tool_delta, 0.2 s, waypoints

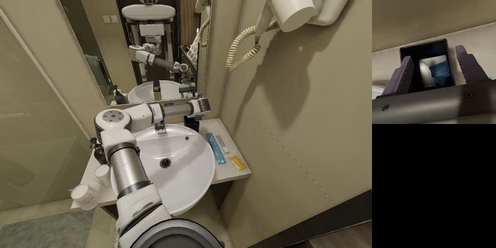R 52 513 653, -9 74 67, 99 -2 16, 64. Base. Camera 649, 0 67 74, 100 0 0

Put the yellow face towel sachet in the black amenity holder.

R471504478501484493500
